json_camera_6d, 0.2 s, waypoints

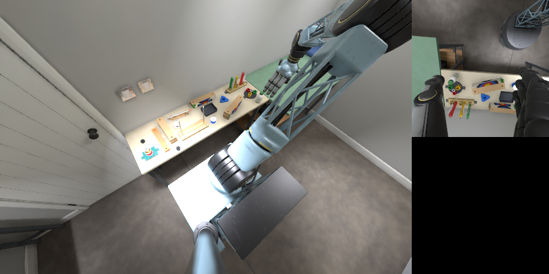R 482 -339 915, 0 50 87, -81 51 -29, 152, tips 0 -92 176, 30 90 178, 0 90 178, -30 90 178. Base. Camera 1056, 0 -49 -87
{"arm": {"position": [0.482, -0.339, 0.915], "rotation": [0.585, 0.704, -0.402, -0.811, 0.509, -0.289], "gripper": 0.152, "thumb": [0.000, -0.092, 0.176], "index": [0.030, 0.090, 0.178], "middle": [0.000, 0.090, 0.178], "ring": [-0.030, 0.090, 0.178]}, "base": [0.000, 0.000, 0.000]}

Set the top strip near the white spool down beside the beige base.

{"arm": {"position": [0.482, -0.328, 0.934], "rotation": [0.585, 0.704, -0.402, -0.811, 0.509, -0.289], "gripper": 0.152, "thumb": [0.000, -0.092, 0.176], "index": [0.030, 0.090, 0.178], "middle": [0.000, 0.090, 0.178], "ring": [-0.030, 0.090, 0.178]}, "base": [0.000, 0.000, 0.000]}
